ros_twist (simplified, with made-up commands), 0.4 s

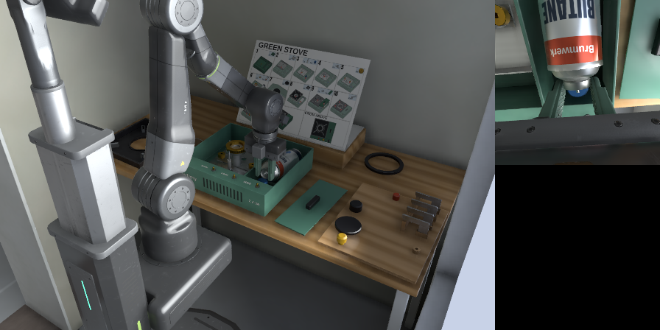R 356 -119 93, 0 0 -100, -2 -100 0, 33. Base. Camera -581 -654 829, 71 45 -55, 53 -85 -1

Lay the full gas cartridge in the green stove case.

twist: {linear: {x: 0.031, y: -0.001, z: -0.013}, angular: {x: 0.00, y: 0.00, z: 0.00}}
gripper: {position: 0.025}
cmd_vel: {linear: {x: 0.000, y: 0.000}, angular: {z: 0.000}}
